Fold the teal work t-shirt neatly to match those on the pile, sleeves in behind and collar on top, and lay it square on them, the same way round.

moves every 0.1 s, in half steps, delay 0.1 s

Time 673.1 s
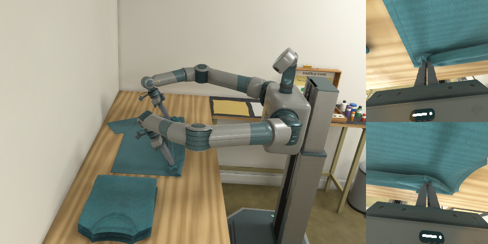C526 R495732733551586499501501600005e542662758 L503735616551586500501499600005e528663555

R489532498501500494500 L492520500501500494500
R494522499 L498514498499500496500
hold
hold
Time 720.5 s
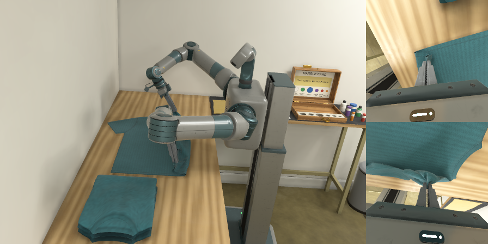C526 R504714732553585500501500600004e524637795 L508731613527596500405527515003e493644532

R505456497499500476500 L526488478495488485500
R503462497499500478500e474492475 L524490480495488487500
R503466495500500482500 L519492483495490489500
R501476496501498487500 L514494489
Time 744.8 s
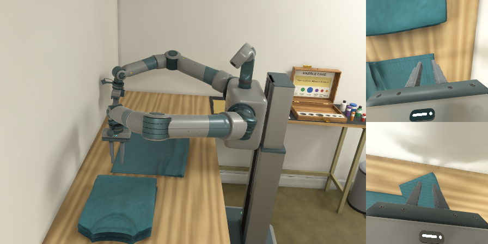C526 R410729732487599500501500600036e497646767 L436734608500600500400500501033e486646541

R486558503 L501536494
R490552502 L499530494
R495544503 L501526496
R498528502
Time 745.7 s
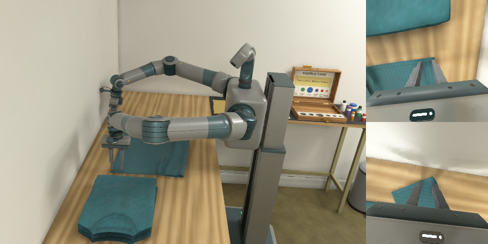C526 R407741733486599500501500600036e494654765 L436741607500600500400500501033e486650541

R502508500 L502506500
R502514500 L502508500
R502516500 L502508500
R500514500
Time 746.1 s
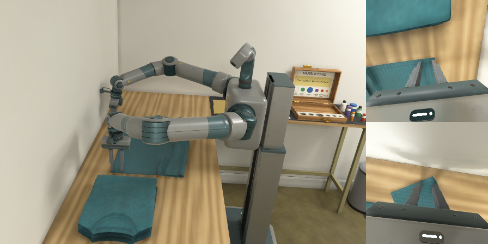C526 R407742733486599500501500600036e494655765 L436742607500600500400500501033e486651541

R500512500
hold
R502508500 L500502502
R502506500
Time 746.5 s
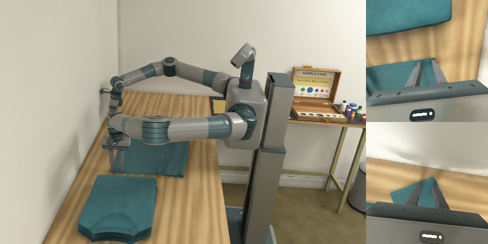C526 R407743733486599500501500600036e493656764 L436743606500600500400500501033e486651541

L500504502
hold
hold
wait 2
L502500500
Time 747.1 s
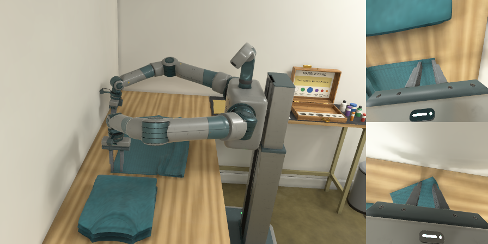C526 R407743733486599500501500600036e493656764 L436743607500600500400500501033e486652542

L500502500
L500504500
R502504500
hold
R502506500500500500493 L502502500500500500495
L504504501
R502506500500500500493 L506504501500500500494
L508504500
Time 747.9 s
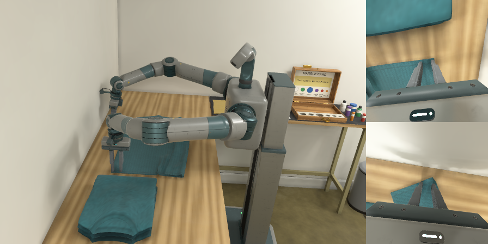C526 R407743733486599500501500600029e493656764 L436743607500600500400500501029e485652542

R502504502500500500494 L510504500500500500494
L512504499
R502506502500500500494 L512504499500500500495
L512502499
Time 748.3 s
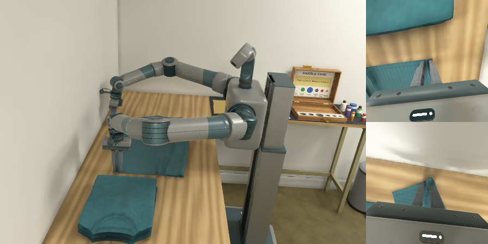C526 R407743732486599500501500600018e493656764 L437743607500600500400500501016e486652541

R502506500500500500494 L512504499500500500494
R502506500500500500494 L512504499500500500494
L512504499
L512504497
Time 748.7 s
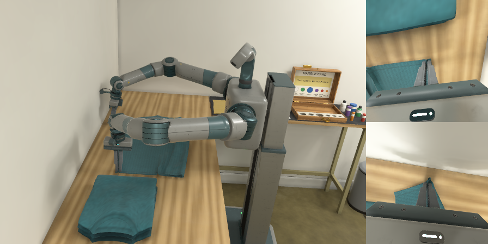C526 R407743733486599500501500600004e493656764 L438743607500600500400500501005e486651540

L510504498
L508504498500500500490
hold
hold
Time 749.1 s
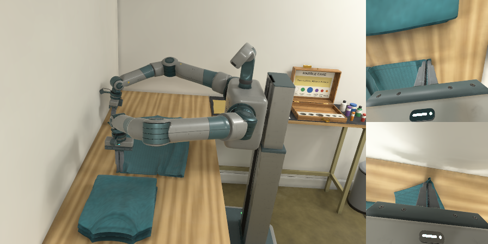C526 R407743733486599500501500600004e493656764 L439743607500600500400500501005e487651540

hold
L504506499
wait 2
R512496499500500502500 L506502499500500500500
R520486500501500506500 L508498498500500502500
R529474500 L512494497499500506500
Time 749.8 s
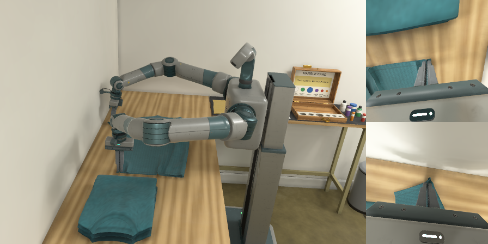C526 R407743732486599500501500600004e493656764 L440743607500600500400500501005e487651540

R535462500500500508500 L514488499500500508500
R541452499500500508500 L516484498501500512500
R547450500500500510500 L516480498501500512500
R551448501500500510500 L516478498501500514500
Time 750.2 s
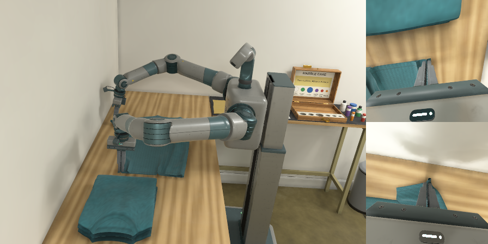C526 R412739732482598501501500600004e498651770 L441742607496600500400496501005e488650538

R555446500501500512500 L516478498499500515500
R562446501499500513500 L518478500500500516500
R566446500499500513500 L522478499500500516500
R571450498499500515500e555466551 L524478499500500518500
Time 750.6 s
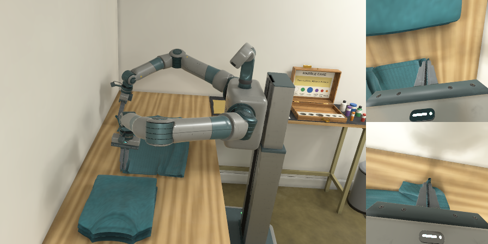C526 R420731733476597501501499600004e505645779 L443739607488599500401488501005e490648534

R575454497499500515500e556468549 L524480499500500518500
R580458499499500515500 L526482498500500518500
R580462499499500515500 L526484498500500518500
R580466499499500515500 L527482500500500518500
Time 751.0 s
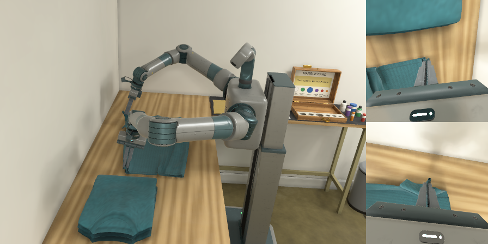C526 R431723732468595501501500600004e514639787 L447736606479598500402479501005e493646531

R578468499501500514500 L527484500500500516500
R573472498501500514500 L525486501500500516500e508490492
R569476499501500512500 L522488499501500514500
R561480499501500512500 L520488500501500512500
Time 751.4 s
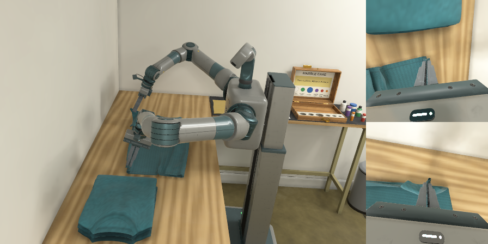C526 R443718732460592501501500600004e524638795 L451734606470595500405470501005e495645528

R553482498500500510500 L518490500500500510500
R534488498499500506500 L512492499500500508500
R520492500
hold
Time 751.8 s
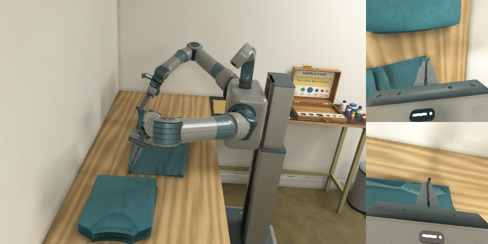C526 R451716732454589501501499600004e530638799 L454733606464593500407464501005e497644527

hold
hold
hold
hold
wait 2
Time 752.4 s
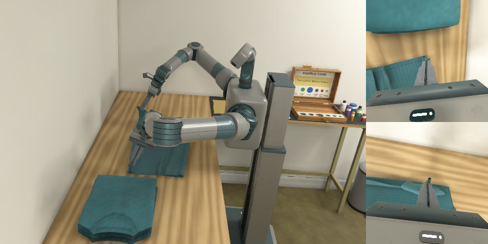C526 R452715732454589501501500600004e531638800 L454732606463593501407463501005e497644527

hold
R500498502 L502500502 B500501500
R499498504 L501500504 B499502500
R499498506 L500500508 B499504500
R500498510 L498498511 B498505500
R499498513 L499498513 B498506500
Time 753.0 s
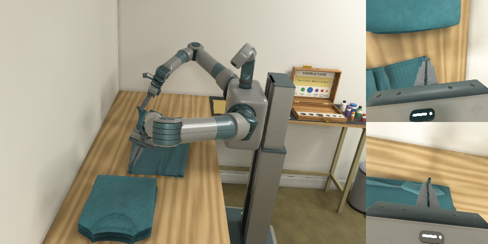C526 R452716732455589501501500600004e531638799 L454733606463593500407463501005e497644527

R497498515 L497498515 B498506500
R496498519e507498505 L496498517 B498507500
R495498522 L495498522 B497508500
R493498524 L493498524 B496510500
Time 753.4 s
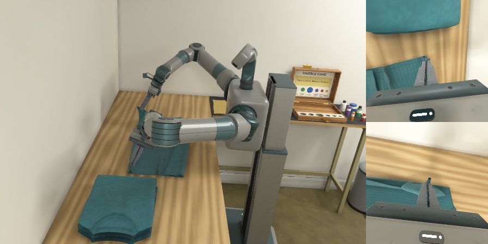C526 R452716732455589501501500600004e533639798 L454733606463593500407463501005e495644526

R495496524 L495498526 B496511500
R494496528 L494498528 B496511500
R492496530 L492498530 B496512500
R491498535 L491498533 B495513500
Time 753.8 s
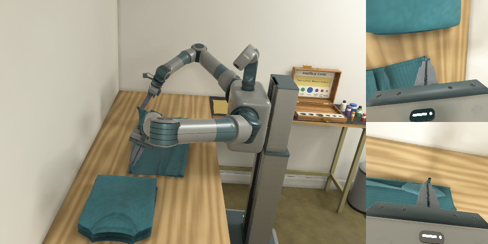C526 R452715731455589501501500600004e537639795 L454733606463593501407463501005e494644526

R491498535 L491498535 B495514500
R491498535 L491498535 B495514500
R492498537 L492498537e477496544 B495515500
R488498540 L488498540 B494515500
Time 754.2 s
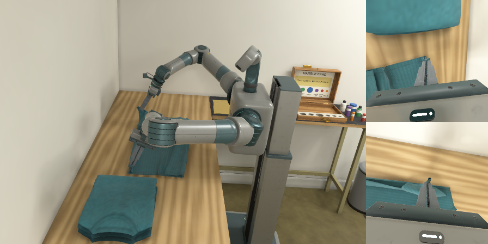C526 R452715731455589501501500600004e541641791 L454732606463593500407463501005e492644525

R491498541 L489498541 B494516500
R489496543 L489498543 B494516500
R489496543 L489498543 B494517500
R489498541e512506508 L487498544 B494517500
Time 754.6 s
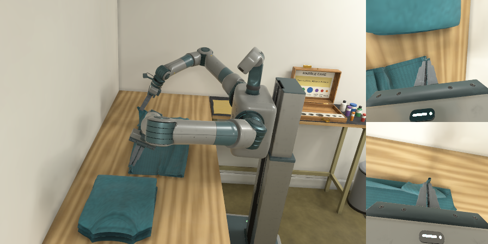C526 R452716731455589501501500600004e546642787 L454733606463593500407463501005e491643525

R489498543e514500507 L489498543 B494517500
R489496543e512502506 L489498543 B494517500
R488496546 L489500543 B494517500
R487496544 L489498543 B494517500
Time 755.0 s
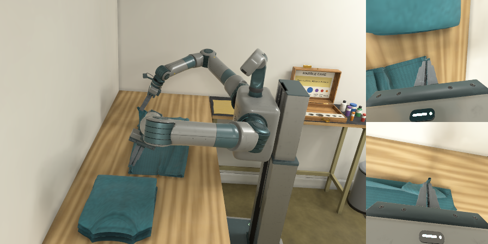C526 R452716731455589501501500600004e551643781 L454732606463593500407463501005e490643525

R487496544 L489498543 B494517500
R489498543 L487498544 B494517500
R489496543 L489498543 B494517500
R489498541 L489498543e486498546 B494517500
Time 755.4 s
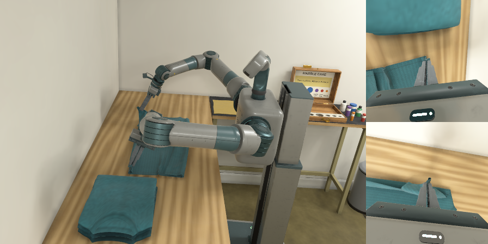C526 R452716731455589501501500600004e555645775 L454733606463593500407463501005e489644525

R489498541 L489498541 B494516500
R490498539 L488498540 B494515500
R491498541 L490498539 B495515500
R492498539 L490498539 B495514500
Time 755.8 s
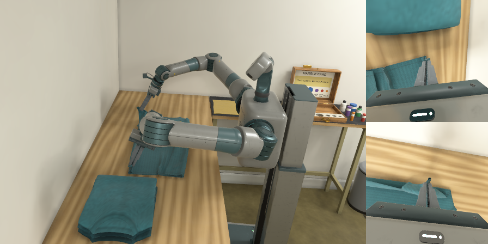C526 R452716731455589501501500600004e558646769 L454733606463593500407463501005e489643525

R491496535 L491498535 B495514500
R491496533 L491498533 B495513500
R493496532 L493496532 B496512500
R492496528 L492498528 B496511500
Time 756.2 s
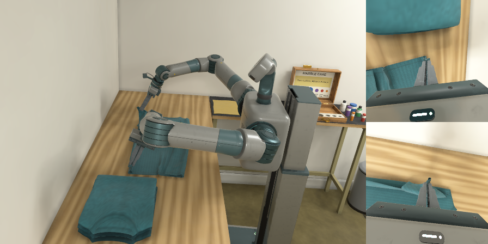C526 R452716732455589501501500600004e561647764 L454732606463593500407463501005e489644525

R494498528 L492498528 B496510500
R495496524e498496498 L495500526 B496510500
R495496522 L495498522 B497509500
R496496519 L496498519 B497508500
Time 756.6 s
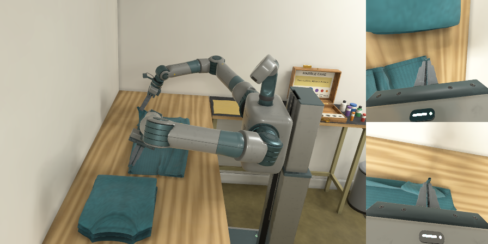C526 R452716732455589501501500600004e563647760 L454733606463593500407463501005e490644525

R495496515 L496498517 B498506500
R497498515 L497498515 B498505500
R499498513 L498498511 B499504500
R500498508 L499498506 B499503500
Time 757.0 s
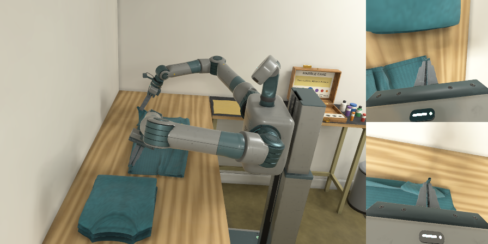C526 R452716732455589501501500600004e564647757 L454733607463593500407463501005e490645525

L501498504 B499502500
R500496502
hold
hold
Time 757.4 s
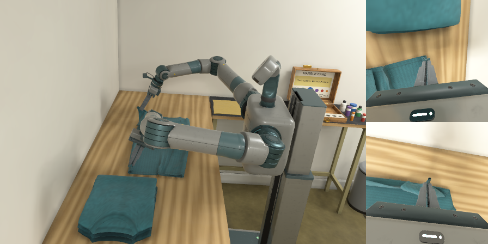C526 R452716732454589501501500600004e564647756 L454733607463593500407463501005e490645525

hold
hold
hold
R512498497500500502500 L506498499501500504500
R522500497499498504500 L510498498501498506500
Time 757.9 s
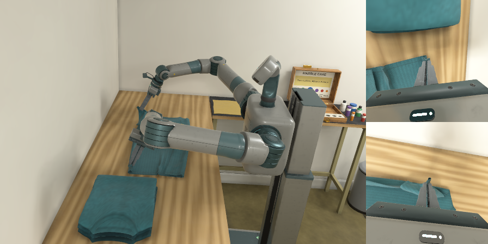C526 R452716733454589501501500600004e564647756 L454733607463593500407463501005e490645526

R534500496499498506500 L514498497500498508500
R542502495500498508500 L516498498500500510500
R546502496500500510500 L518500498500500510500
R550504495501500512500 L520500498501500512500
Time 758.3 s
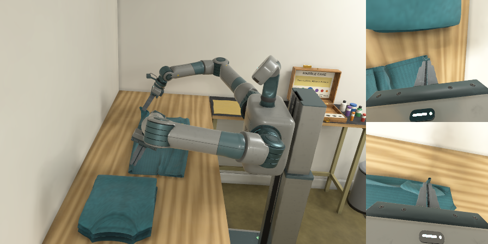C526 R456716733452587500501500600004e569649758 L455733607459591500409459501005e490645526

R552506494501500512500 L522502497501500514500
R556508494499500513500 L524502497501500514500
R558512495499500513500 L526502496500500516500
R560514495499500515500 L524504497500500516500
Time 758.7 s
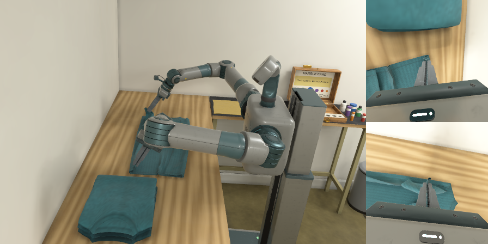C526 R464717732446584500501500600004e579654762 L458733607453588501412453501004e490645526

R560518495499500515500 L524504497500500516500
R560520495501500514500 L524506497500500516500
R556522496501500514500 L524508497500500516500
R554526496501500514500 L522510497500500516500
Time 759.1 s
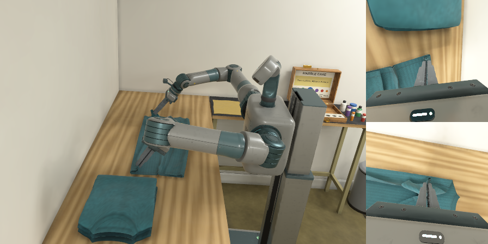C526 R473721732440580501501500600004e591660764 L462734606445584501416445501004e490645527

R550528495499500513500 L522510497500500516500
R548530495499500513500 L520510500500500516500
R544530496499500513500 L520510498501500514500e497510525
R542532497500500510500 L518510498501500514500
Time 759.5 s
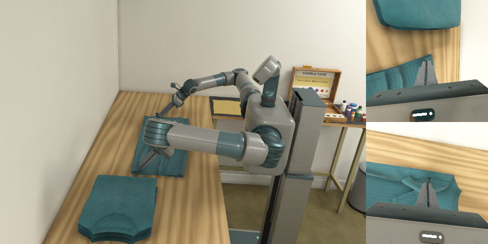C526 R481725731434575501501500600004e602666765 L465736606438579501421438501004e489647530

R538530498500500510500 L516508498501500512500
R534526496500498510500 L516508498501500512500
R530524497 L514508499500500510500
R526520498499500506500 L512506497500500510500
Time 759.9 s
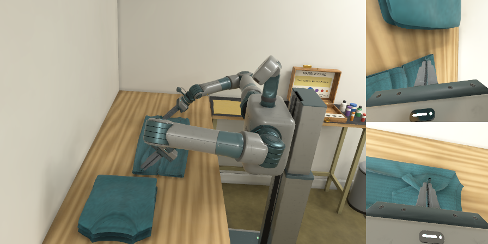C526 R487730731430571500501500600004e610670765 L468738606433574501426433501004e489649533

R518512498501500504500 L508504498
hold
hold
hold
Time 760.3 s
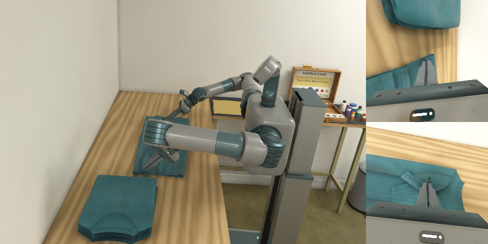C526 R489733731428570500501500600004e614672764 L469739606431572501428431501004e488651535

hold
hold
hold
R502496498
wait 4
R507500496501500504500 L505498497
R511504495499500506500 L507500496
R518508496500500510500 L512500497500498502500
R520510498500500510500 L514500497
